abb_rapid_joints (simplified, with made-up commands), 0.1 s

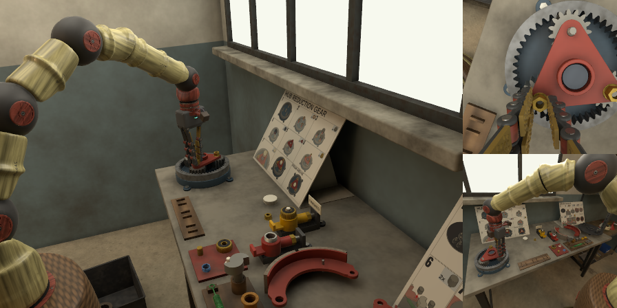R joints -19 30 21 68 0 60 -74, 689 228 902, 0 0 -100, 100 6 0, 18. Torso joints 121. Camera 21 -829 1432, 57 73 -39, 76 -64 -8
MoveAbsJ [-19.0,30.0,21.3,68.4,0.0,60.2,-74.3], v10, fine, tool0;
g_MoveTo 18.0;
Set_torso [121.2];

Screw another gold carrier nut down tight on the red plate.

MoveAbsJ [-19.0,30.4,21.3,68.2,-0.1,60.5,-41.7], v30, fine, tool0;
g_MoveTo 9.2;
